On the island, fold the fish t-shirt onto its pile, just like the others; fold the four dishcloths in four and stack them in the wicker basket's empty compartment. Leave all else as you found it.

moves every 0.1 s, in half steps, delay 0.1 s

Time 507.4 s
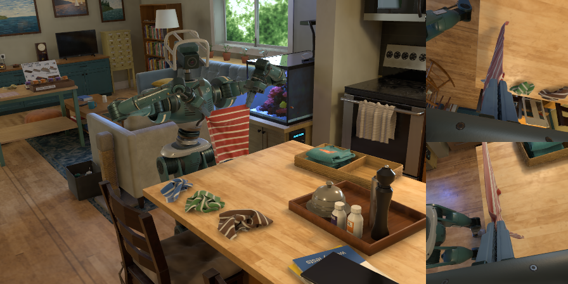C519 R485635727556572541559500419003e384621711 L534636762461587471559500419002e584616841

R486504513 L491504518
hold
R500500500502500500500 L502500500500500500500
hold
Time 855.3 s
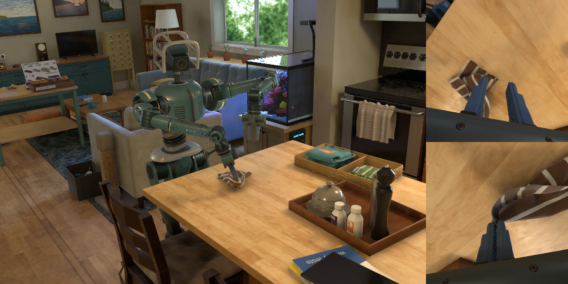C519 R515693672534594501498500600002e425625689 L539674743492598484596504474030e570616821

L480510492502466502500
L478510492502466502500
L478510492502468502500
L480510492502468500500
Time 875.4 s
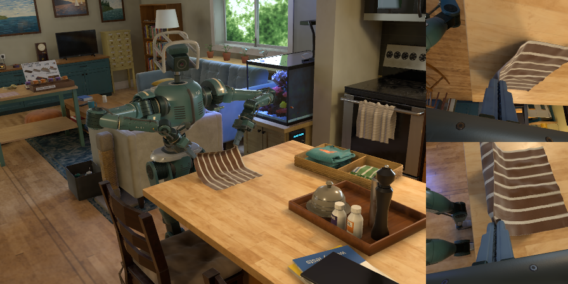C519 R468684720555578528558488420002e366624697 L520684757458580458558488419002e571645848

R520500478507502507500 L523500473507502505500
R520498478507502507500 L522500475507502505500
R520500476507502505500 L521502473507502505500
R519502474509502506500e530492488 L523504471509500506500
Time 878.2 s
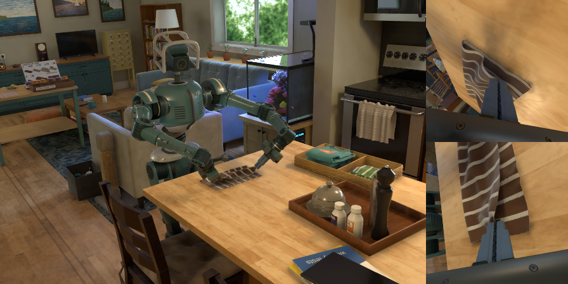C519 R490702690520576561551545427002e416636687 L542702726431572497551545427002e563655800

hold
R502504498500500502500 L504502497502500502500
R505508493503498506500 L505508493505500503500
R506510491503498506500 L506510491505500505500
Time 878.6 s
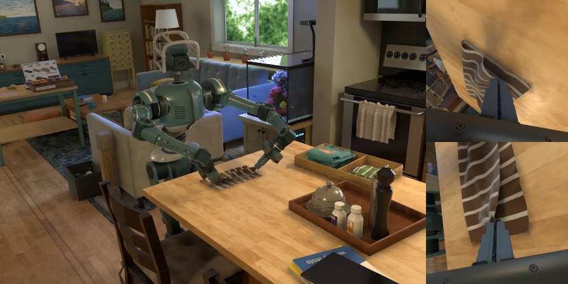C519 R491703689519576562551546427002e418637687 L543702725430572498551547427002e562655798

R508510490503498506500 L506510491505500505500
R507510493503498506500 L504510491505500503500
R507508493503498506500 L504510491504500501500
R506508491503500506500 L506508491505500503500
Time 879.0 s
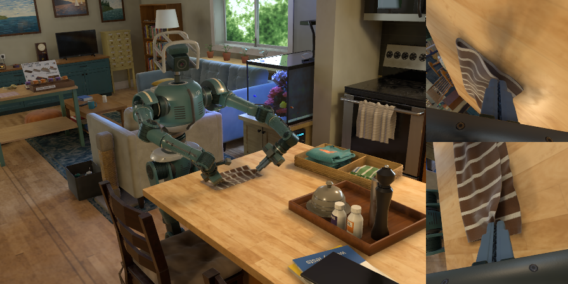C519 R492705687514575564550551430002e424639689 L544705723428570500549551429002e558656792

R506508491505500503500 L506508491505500503500
R508508490504500501500 L506508491504500501500
R508506490502500502500e522522510 L506506491504500501500
hold
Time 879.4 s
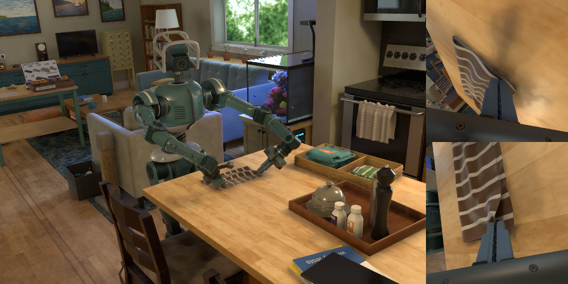C519 R494706685513574566549554431002e430643691 L546706721427568502548554431002e554656786

hold
hold
R500500500500500500513 L500502500500500500513
hold
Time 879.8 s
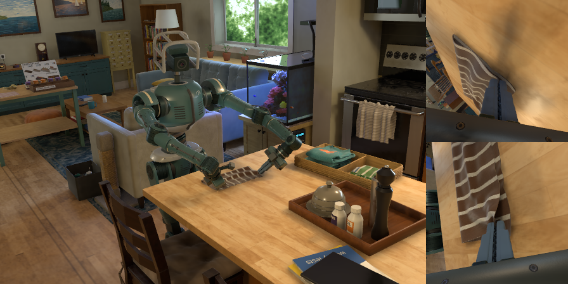C519 R494707685512574567548554431005e430644691 L546706721427568503548554431004e554655785

hold
hold
hold
hold
R499496494498500500500 L508502500500500498500
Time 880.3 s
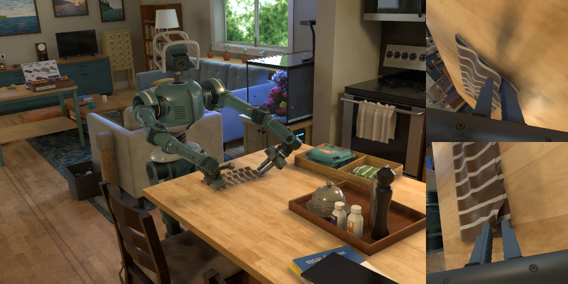C519 R494707685512574567548554431015e430644691 L546705721426568503548554431014e553655785

R498490488496500499500 L514498499497500496500
R497488486495500497500 L516494499495500495500
R498488488495500495500 L514488497493500495500
R498488488495500495500 L514486497493500497500
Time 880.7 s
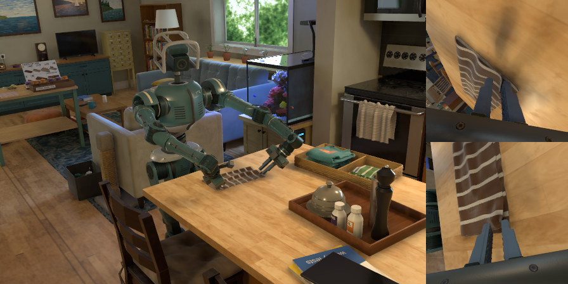C519 R493704682514576564550551429015e428642690 L549704720428570500549551429015e555654786

R498486488495500497500 L514486499495500497500
R496476489487498496500 L516476501492500489500
R494466489481498496500 L517464503489502484500
R490462490477496496500 L517460505488504480500
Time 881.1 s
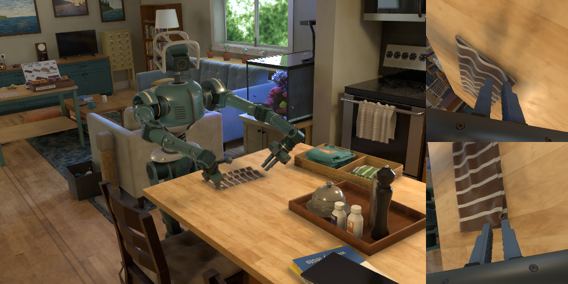C519 R493699679516581557552542426015e423636688 L552699721434575497552543426015e559651791

R490462490477496496500 L516460501488504480500
R492462489477496496500 L518462500486502482500
R492464489479496496500 L517464503487502484500
R495478495487498498500 L511476502492502489500
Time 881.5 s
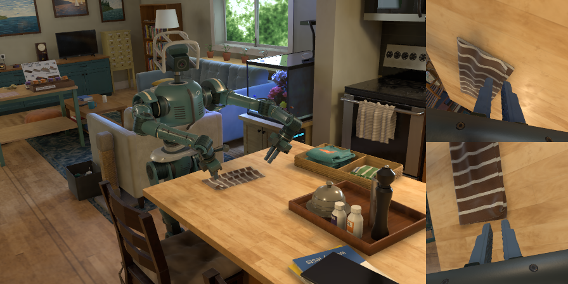C519 R491691677517589543555527421015e415628687 L556690721445583490555528421015e564647798

R498494498
R500502498500500500500
hold
hold
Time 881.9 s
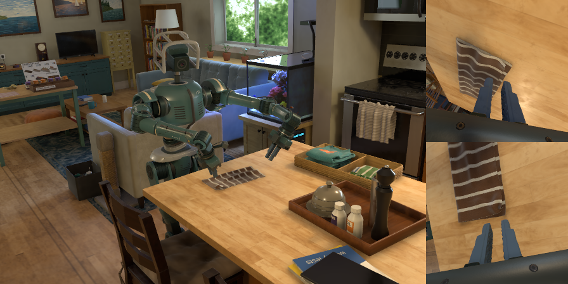C519 R490690677517590541555526421015e415627687 L556690721446584490555526421015e564646799

B500505499
B500513498
B499521498
R505498503 B499526497
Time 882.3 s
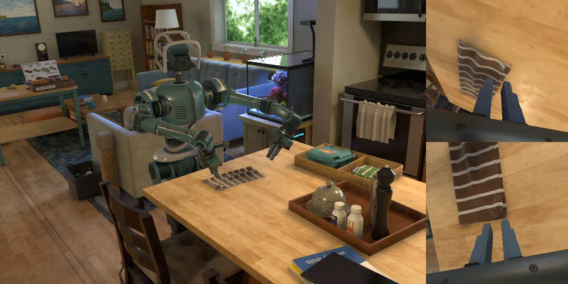C519 R493690680517590541555526421015e418627690 L559690724446584490555526421015e568646801

B500527497
B500525497
B499520497
B499512498
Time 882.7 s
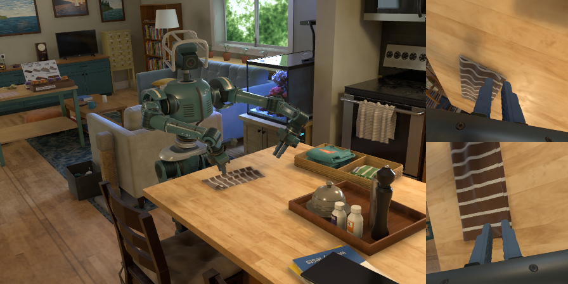C519 R501690686517590541554526420015e426627697 L568690730446583490554526420015e577646807

hold
L498500498
hold
hold
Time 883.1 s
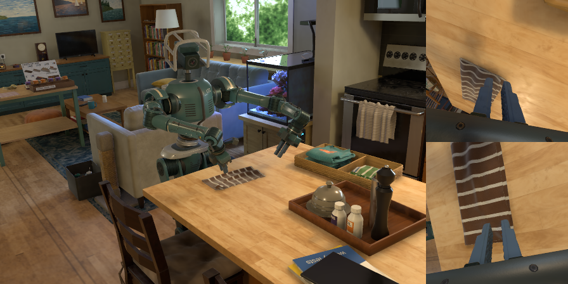C519 R502690686517590541554526420015e426627698 L568690730446584491554526420015e578646807

hold
hold
hold
R502500510496490499517 L496500499497512496517
R504500522490480500500 L491502498493526495500
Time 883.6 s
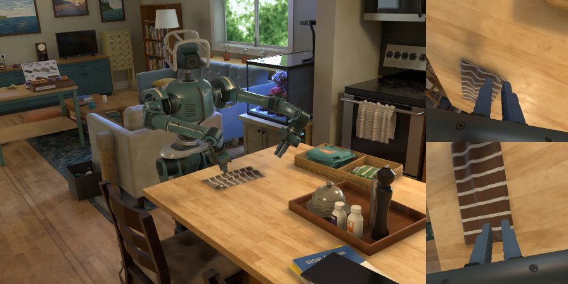C519 R502690687517590541555526420015e426627698 L568690730446584491553526419015e577646807

R505498526488476500500 L489502496491530496500
R505500524489474498500 L489502496491528494500
R505500524489476498500 L489500496493528493500
R505498524488476500500 L489500496493530493500
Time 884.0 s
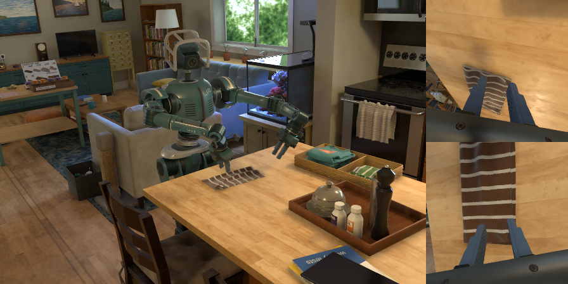C519 R503690692511593536569519430032e428625698 L566690729448586497535518408032e575646803

R505500524488476500500 L489502496493530493500
R505500524490476500500 L489504496493530493500
R505500524489476498500 L491502496491528494500
R505500524489474498500 L491502496491528494500
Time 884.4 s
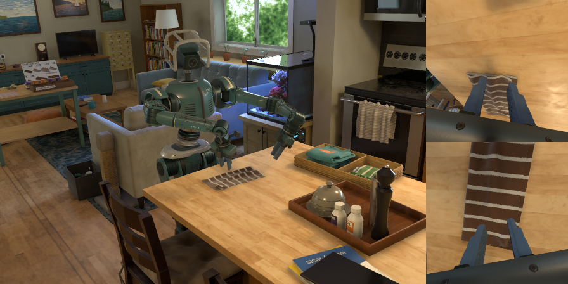C519 R504690697505596529581513443032e429623699 L563690728453588504513511402032e573645799

R505498524490476500500e509486504 L489500496493530493500
R505498524488476500500e513480506 L491502496493530493500
R505500524487476498500 L491502496493528495500
R507500523489476498500 L491502496493528495500
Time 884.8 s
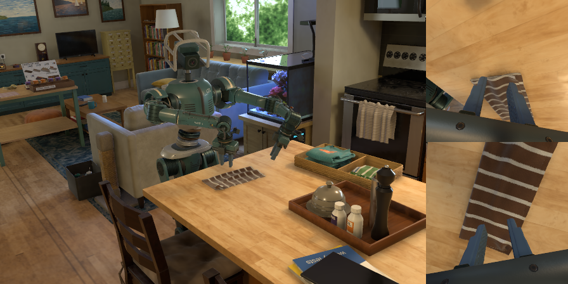C519 R505689703501598521591508459032e432620700 L561691727458590508491505400032e571644796

R506498521490476500500 L491500496491528494500
R507498523490476500500 L491500496491528494500
R507500523488476500500 L491502496493528493500e495492493
R507500523487476498500 L489502494493530493500e494488491
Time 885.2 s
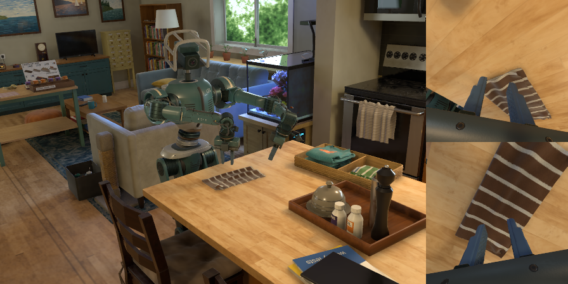C519 R507689708498599512597505476032e434618701 L559691726464593511470500405032e570643794

R507498523489476498500 L491502494491530494500
R507498523490476500500 L491502494491528496500
R513502524490474500500 L489504494493524495500
R518508527487474498500 L487508494495522495500
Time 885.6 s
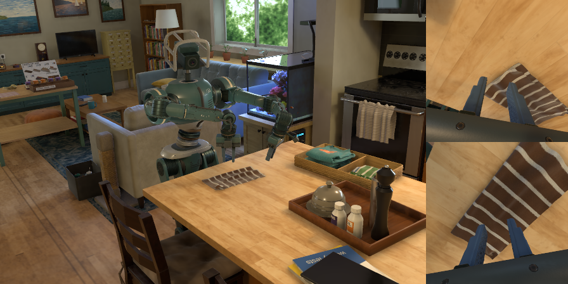C519 R508689713497600503600503495032e438616702 L557691725471595512450496414032e569642793

R522510528487474498500 L487510494495520495500
R522508528487474498500e533490514 L487512496493520495500
R522508528487474498500e531490514 L485512497493520497500
R522508528487472498500e531494514 L487510496495520497500
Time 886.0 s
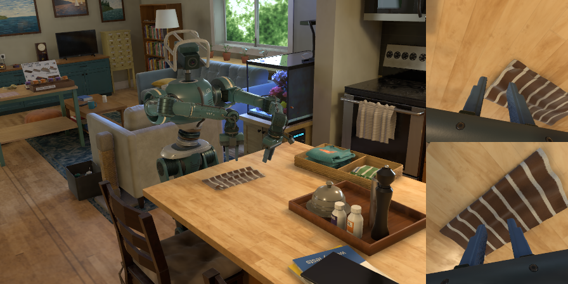C519 R513691719499600493599502515032e445615705 L554694724476596512436494423032e568643792

R520510529488472500500e534496516 L487510494495522495500
R522508528488474500500 L484510493493522495500
R522508528487474498500 L485510495493520495500
R522508528487474498500 L487510494493520495500
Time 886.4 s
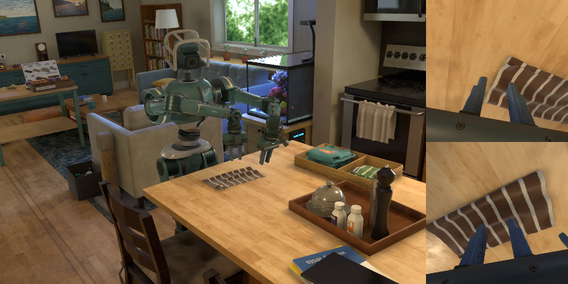C519 R518693726502599484594504535032e452614708 L551696723481598511424493435032e567644791

R522508528487474498500 L485510495493520497500
R524508528489474498500 L487510494495518497500
R530512527494484499500 L491510498497512496500
R533518524 L494510499
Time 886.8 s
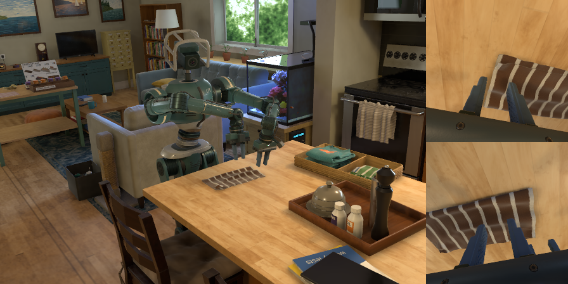C519 R523695732507597476585507552032e459614712 L548698722486599510416493447032e566645790

R537520521 L498510500
R537520521e538514525 L498508500
R535520524 L498508500
R533516522 L496508501
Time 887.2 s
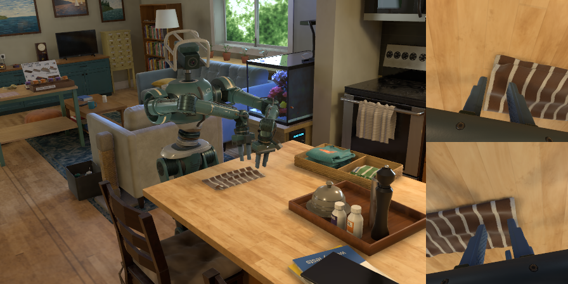C519 R531699737507597476585507552032e467618718 L547700722486599510415493448032e566646790

R521510512
hold
L500500500
hold
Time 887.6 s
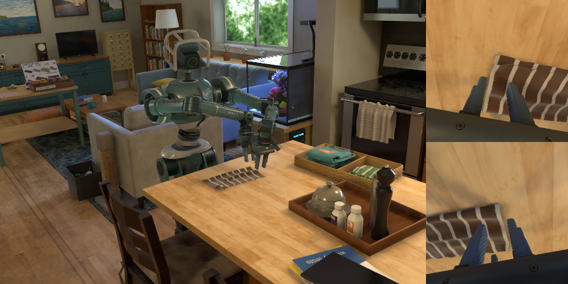C519 R535701739507597476585507552032e469620720 L547701722486599510415493448032e566646790

R500502500
R498510500 L498510502
R494520501 L497520505
R493524504 L495524505
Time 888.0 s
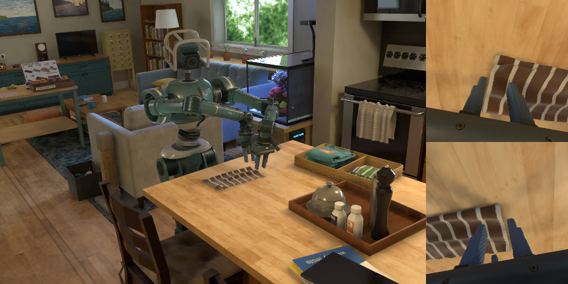C519 R534702739507597476585507552032e469621719 L547703722486599510415493448032e566647791

R493522504 L496522503
R496518501 L498516502
R498512498 L498510500
R500510500 L500508500
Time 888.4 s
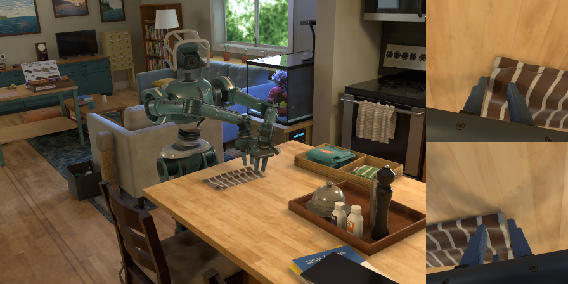C519 R533707740507597476585507552032e470623719 L546707723486599510415493448032e566649791

R500510500 L500508500
R500510500 L500508500
R500510500 L500508500
R500510500 L500508500
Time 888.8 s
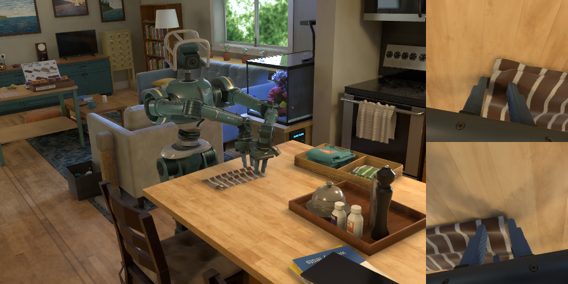C519 R533709740507597476585507552032e470624719 L546709723486599510415493448032e566650791

R502508500 L500508500
R502506500
L500508500500500502500
hold
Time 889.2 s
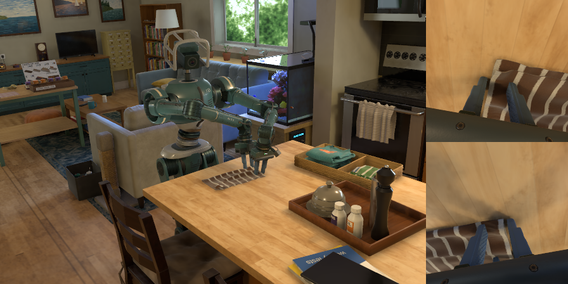C519 R533710740507597476585507552032e470625719 L546709723487599510415494448032e566650791

hold
R500504498500500500468 L498508498500500502468
hold
R497504496 L493506495
L489506494
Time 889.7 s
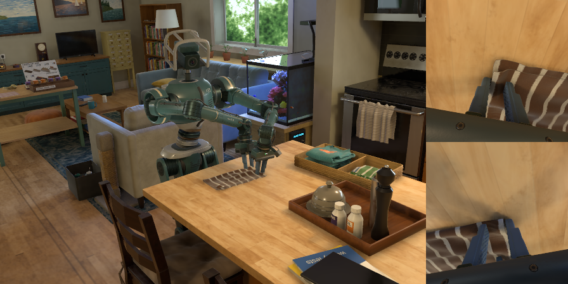C519 R533710740508597476585506553018e470625719 L547709723486599510415494447014e565650791

R493502495
L496510499
R498504498 L496510499
L494508499
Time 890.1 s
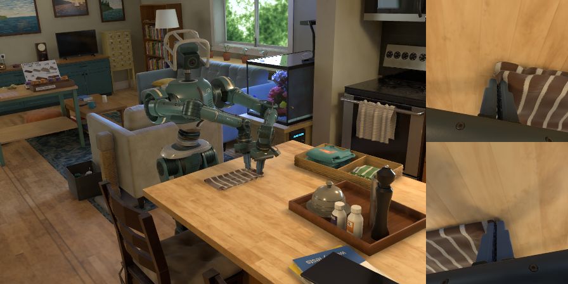C519 R532710739507597476585507552003e469625718 L545709722486599509415493448003e565650790

R498504498
hold
hold
L498502498502500500500
L498498498502500498500
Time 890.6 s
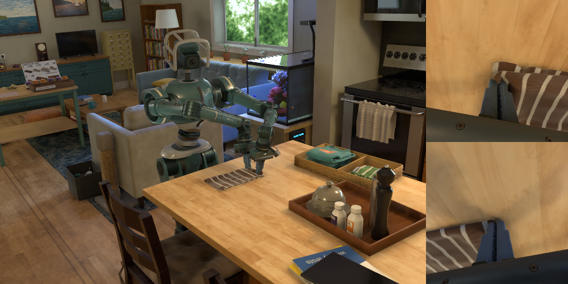C519 R532710739507597476585507552003e469625718 L545709722486599510415493447003e565650790

L498496498502500498500
L498494498502500498500
L495494497502500498500
L491498494502500498500
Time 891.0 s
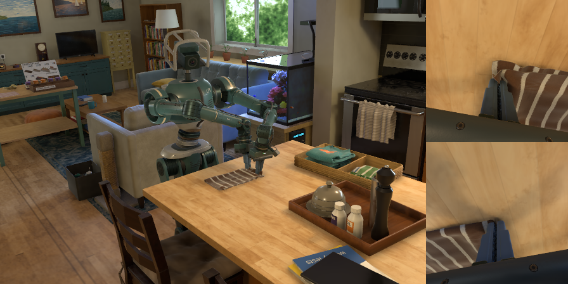C519 R532710739507597476585507552003e469625718 L544708722488599511415495447003e564649789

L491500494502500498500
L491502494502500498500
L490502492502500498500
L493502493
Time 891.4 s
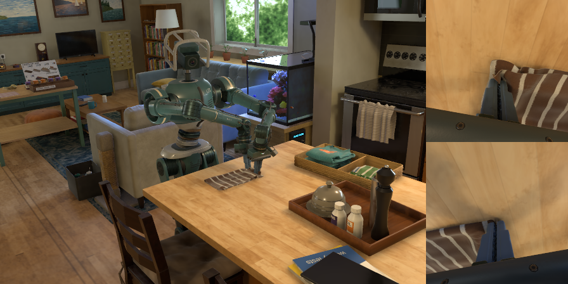C519 R532710739507597476585507552003e469625718 L542708721490599512415497447003e562649787

L495500495
hold
hold
hold
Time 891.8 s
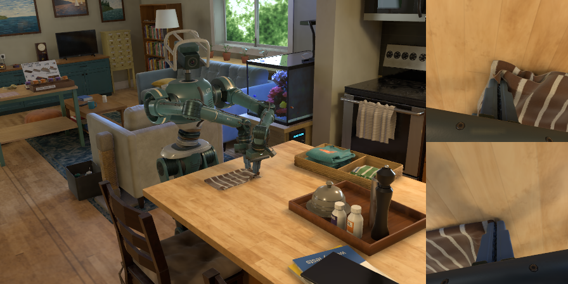C519 R532710739507597476585507552003e469625718 L541708720490599512415498447003e561649786

L502500502500500500523
L505500503
Le504492501
Re503494504 L504500501
L504498501
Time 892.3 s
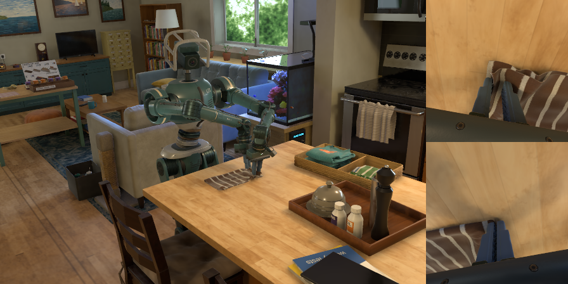C519 R532710739507597476585507552003e469624719 L542708720490599512415498447025e562648787

L505500503
hold
hold
hold
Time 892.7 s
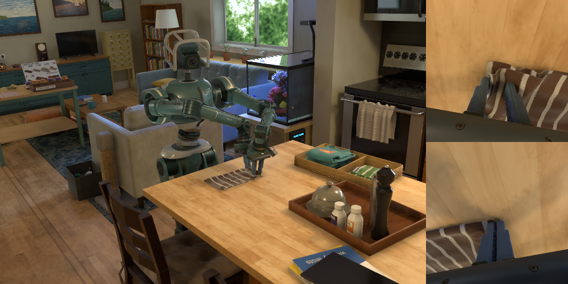C519 R532710739507597476585507552003e469624719 L543707721490599512415498447026e562648787

L500504500498500502500
L500508500497500507500
L500510500495500507500
L500508498495500507500
L502506502
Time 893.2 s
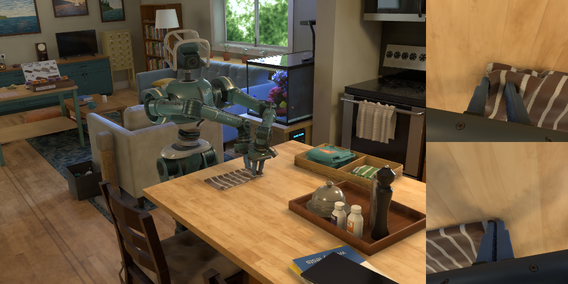C519 R532710739507597476585507552003e469624719 L543709721486599509415493448026e564649789

L505506503
L507506505
L509506506
L510506508
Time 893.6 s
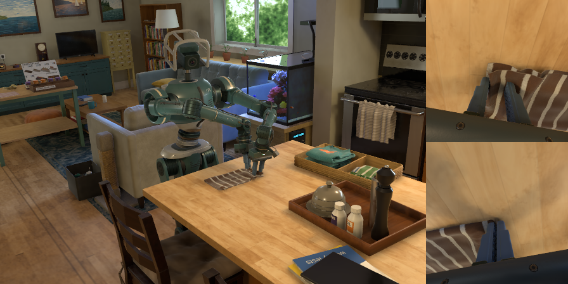C519 R532710739507597476585507552003e469624719 L544709721485598509415492448025e565649790

L509506506
hold
hold
hold
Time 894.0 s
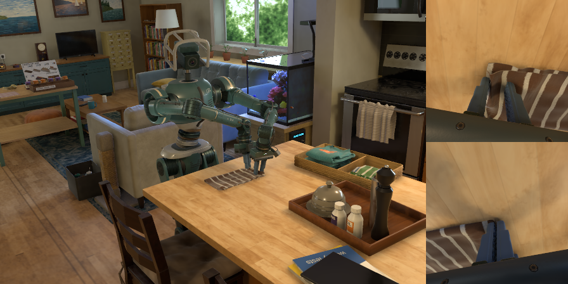C519 R532710739507597476585507552003e469624719 L545709722485598509415491448025e565649791

L500508502505500493500
L498510502508500488500
L498510500506500491500
hold
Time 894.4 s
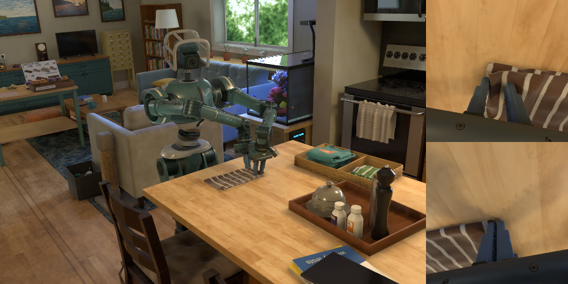C519 R532710739507597476585507552003e470624719 L545709722491599512415498448026e564649788

hold
L500508500502500502490
L500508500502500502490
L498508500500500500490
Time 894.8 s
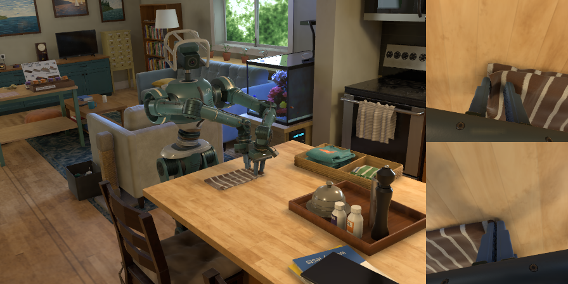C519 R532710739507597476585507552003e469624719 L545709722491599513415499447016e563649788

L498508502500500500492
L498508502500500502492
hold
L500508500502500500500
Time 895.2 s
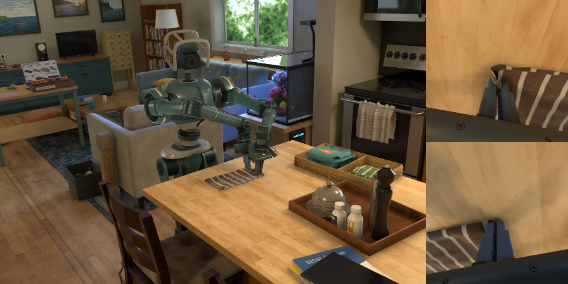C519 R532710739507597476585507552003e469624719 L545709722490599512415498448006e564649789

hold
hold
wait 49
R498498498 L500502500
R498494498 L500496500
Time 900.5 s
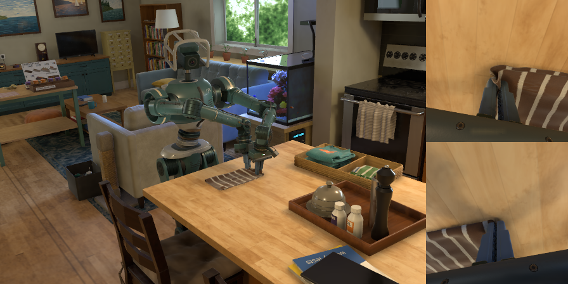C519 R532710739507597476585507552003e469624719 L545709722491599512415499448005e563649788

R498490498 L498492500500500500495
R498488500 L498488498
R498488500 L498486498
R498488498 L498488498
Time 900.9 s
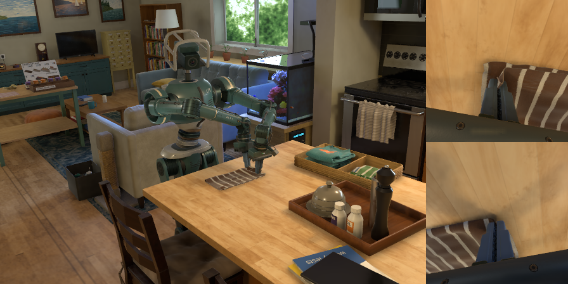C519 R531708739507597476585507552003e469622718 L544706722491599512415499448003e563648788

R500488498 L500488498
R500488500 L500488500
hold
hold
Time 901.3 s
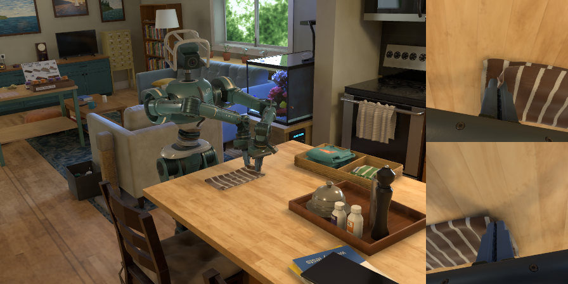C519 R531705739507597476585507552003e468621718 L544704722491599512415499448003e564647788

hold
L500504498500496502530
L498506498498494502500
L498506498498494502500
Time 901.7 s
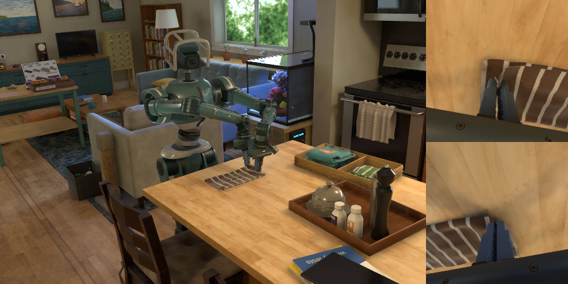C519 R531705739507597476585507552003e468621718 L544705721489599512416497446014e564647788

L500506498498494502500
L500506498498496502500
L500502500
hold
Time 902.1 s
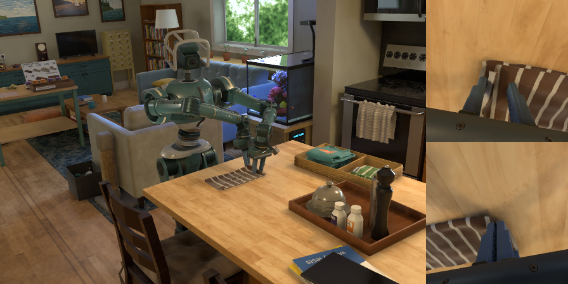C519 R531705739507597476585507552003e468621718 L544706721488599511418496443033e564648789

hold
L505502503
L509502506
L510502508
L509502506
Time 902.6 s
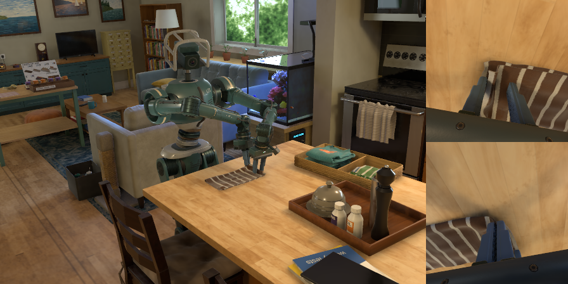C519 R531705739507597476585507552003e468621718 L545706722488599511418496443033e565648790

L509502506
L509502506
hold
hold
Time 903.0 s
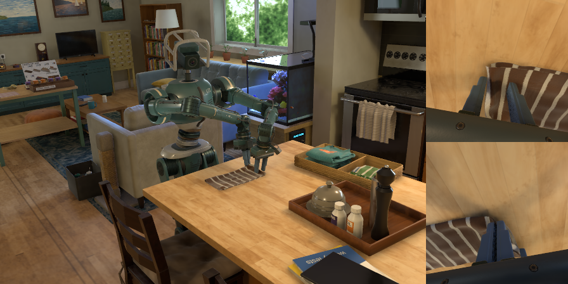C519 R531705739507597476585507552003e468621718 L547706724488599511418496443033e566648791

hold
L500504500
L500506502
L502506502
